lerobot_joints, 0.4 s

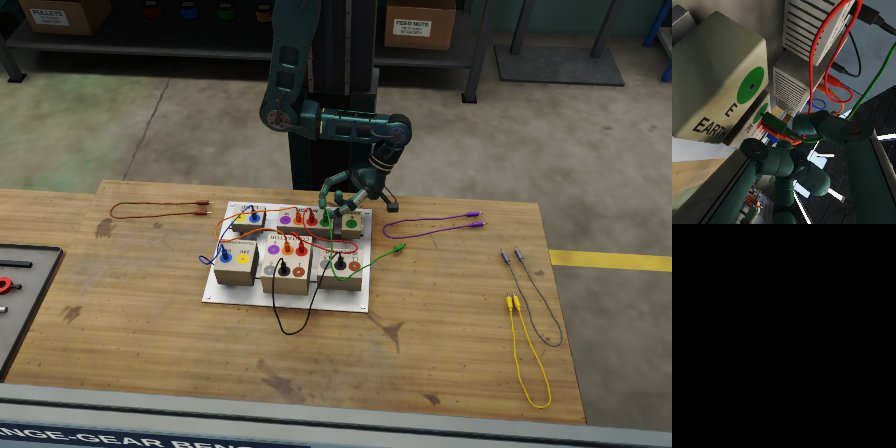R joints -91 -20 108 -23 -109 135, 214 38 920, 65 -68 -34, 20 -27 94, 29, tips 0 29 106, 16 9 149, -17 10 149. Torso joints 806. Base. Camera 1019 159 1866, -63 -8 -77, -13 99 0
{"j1.pos": -90.6, "j2.pos": -20.1, "j3.pos": 108.4, "j4.pos": -22.6, "j5.pos": -108.8, "j6.pos": 134.9, "grip.pos": 19, "thumb_x.pos": 0.0, "thumb_y.pos": 29.5, "thumb_z.pos": 105.7, "index_x.pos": 16.2, "index_y.pos": 9.4, "index_z.pos": 149.1, "middle_x.pos": -17.2, "middle_y.pos": 9.9, "middle_z.pos": 148.9, "t1.pos": 806.0, "forward.pos": 0.0, "left.pos": 0.0, "turn_left.pos": 0.0}

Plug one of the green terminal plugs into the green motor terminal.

{"j1.pos": -90.5, "j2.pos": -20.1, "j3.pos": 108.4, "j4.pos": -22.6, "j5.pos": -108.8, "j6.pos": 134.9, "grip.pos": 16, "thumb_x.pos": 0.0, "thumb_y.pos": 29.5, "thumb_z.pos": 106.9, "index_x.pos": 14.3, "index_y.pos": 8.5, "index_z.pos": 151.4, "middle_x.pos": -14.3, "middle_y.pos": 8.2, "middle_z.pos": 151.2, "t1.pos": 806.0, "forward.pos": -0.2, "left.pos": 0.0, "turn_left.pos": 0.0}
